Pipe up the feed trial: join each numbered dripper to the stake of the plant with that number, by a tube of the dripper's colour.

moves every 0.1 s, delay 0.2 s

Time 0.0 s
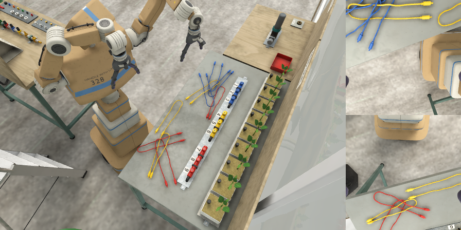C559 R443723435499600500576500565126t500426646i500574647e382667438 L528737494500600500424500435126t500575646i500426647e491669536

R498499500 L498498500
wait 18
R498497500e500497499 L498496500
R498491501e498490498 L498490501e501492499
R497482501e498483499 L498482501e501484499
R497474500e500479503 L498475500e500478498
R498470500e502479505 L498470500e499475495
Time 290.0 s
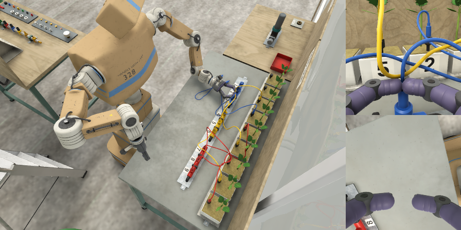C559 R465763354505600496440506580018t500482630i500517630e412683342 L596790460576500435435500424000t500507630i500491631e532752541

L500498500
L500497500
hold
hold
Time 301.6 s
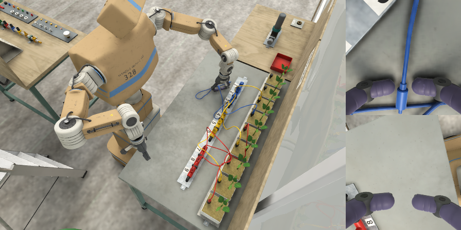C559 R465763354505600496440506580018t500482630i500517630e412683342 L578811485500600500404500471017t500517630i500483630e549720524

L499501503t500497500i500505500
Lt500497500i500505500
Lt500498498i500506497
Lt500488491i500520485
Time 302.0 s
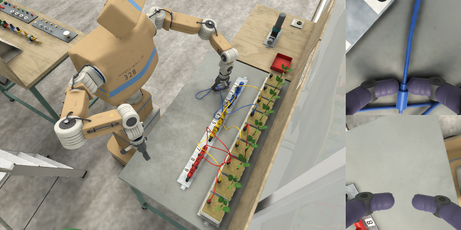C559 R465763354505600496440506580018t500482630i500517630e412683342 L578811486500600500404500471007t500512630i500488630e549720525

Lt500478482i500532470
Lt500477481i500533469
Lt500480485i500529475
Li500530474
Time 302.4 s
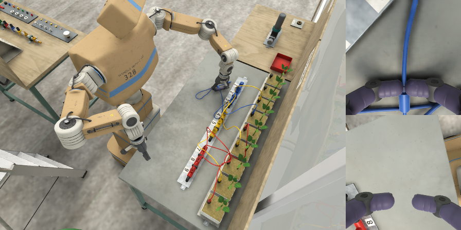C559 R465763354505600496440506580018t500482630i500517630e412683342 L578811486500600500404500471000t500509628i500492628e549720525

Lt500482487i500529477
Lt500484489i500527480
Lt500486491i500524483
L498499501t500487493i500521486
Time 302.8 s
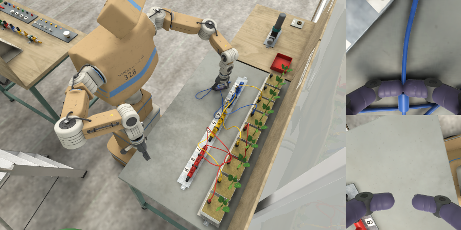C559 R465763354505600496440506580018t500482630i500517630e412683342 L578811486500600500404500471000t500508627i500492628e549720525

L498498501t500489494i500518489
L498496501t500491495i500515491
L498491501499500500500t500493496i500512493
L498484501498499499500t500495497i500510494
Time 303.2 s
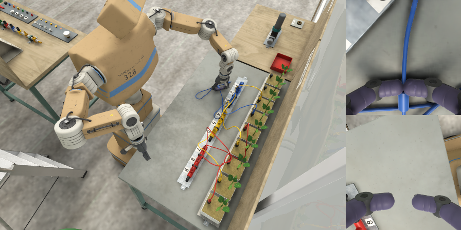C559 R465763354505600496440506580018t500482630i500517630e412683342 L578811486500600500404500471000t500508628i500492629e549720525

L498474502493498496500t500497499i500507497
L496468501489497494500t500498499i500505498e499496540
L495466501485497493500e492514547
L496470501482496492500e484532546
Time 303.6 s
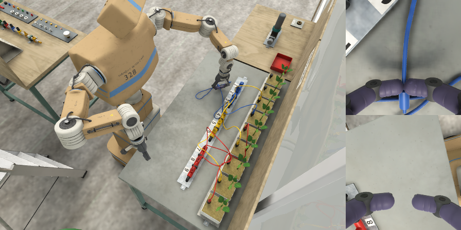C559 R465763354505600496440506580018t500482630i500517630e412683342 L578805486502600496405501469000t500509629i500492630e549717531

L498473504480495490500e477537548
L498475505479494489500e473531547
L497476504478494487500t500496498i500507497e469523549
L496476503476492483500e463511556
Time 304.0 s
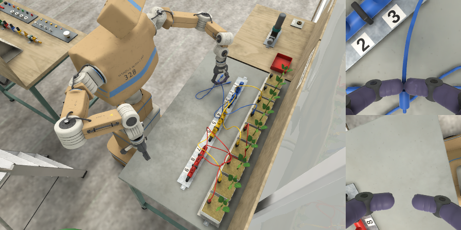C559 R465763354505600496440506580018t500482630i500517630e412683342 L577793485515595473407504464000t500509630i500492630e543726551

L495476501475491479500t500495497i500508495
L493476499476491477500
L492479498478491476500t500493496i500510494
L492482497479491475500e459520523
